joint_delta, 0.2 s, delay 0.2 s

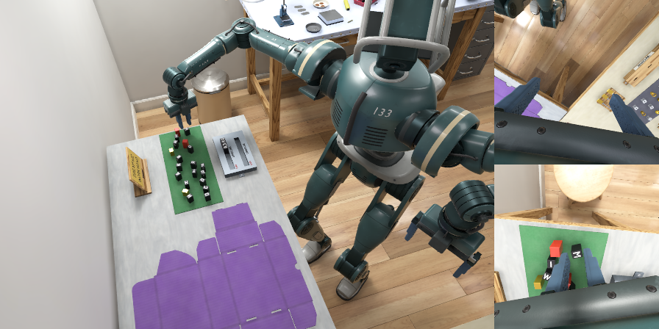R joints 68 89 -77 89 -90 81 96, 371 -558 55, 0 0 -100, -99 11 0, 23. L joints 15 109 4 128 117 -94 37, 292 356 241, 0 0 -100, 0 100 0, 110. Torso joints 393. Base. Camera 835 390 1031, -40 -50 -77, -75 66 -4

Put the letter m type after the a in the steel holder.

R483492489491499473493500 B500500500
